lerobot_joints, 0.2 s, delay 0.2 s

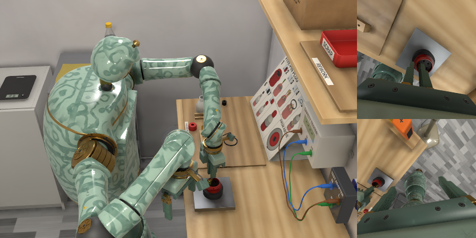R joints 135 77 -97 128 -117 137 -147, 332 -334 312, 0 0 -100, -50 -87 0, 110. L joints 104 8 -107 96 119 -87 138, 428 -18 99, 0 -1 -100, 44 -90 1, 13. Torso joints 306. Base. Camera 386 -1090 1216, -6 78 -63, 100 6 -2
{"right_j1.pos": 135.2, "right_j2.pos": 76.9, "right_j3.pos": -96.6, "right_j4.pos": 127.8, "right_j5.pos": -116.7, "right_j6.pos": 137.2, "right_j7.pos": -147.4, "right_grip.pos": 100, "left_j1.pos": 103.9, "left_j2.pos": 8.2, "left_j3.pos": -106.8, "left_j4.pos": 96.5, "left_j5.pos": 119.0, "left_j6.pos": -86.6, "left_j7.pos": 138.1, "left_grip.pos": 12, "t1.pos": 305.6, "forward.pos": 0.0, "left.pos": 0.0, "turn_left.pos": 0.0}

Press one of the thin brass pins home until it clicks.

{"right_j1.pos": 135.5, "right_j2.pos": 76.7, "right_j3.pos": -96.5, "right_j4.pos": 127.7, "right_j5.pos": -116.6, "right_j6.pos": 137.6, "right_j7.pos": -147.5, "right_grip.pos": 100, "left_j1.pos": 105.4, "left_j2.pos": 13.5, "left_j3.pos": -104.8, "left_j4.pos": 101.5, "left_j5.pos": 121.2, "left_j6.pos": -90.1, "left_j7.pos": 132.6, "left_grip.pos": 13, "t1.pos": 304.0, "forward.pos": -0.1, "left.pos": 0.0, "turn_left.pos": 0.0}
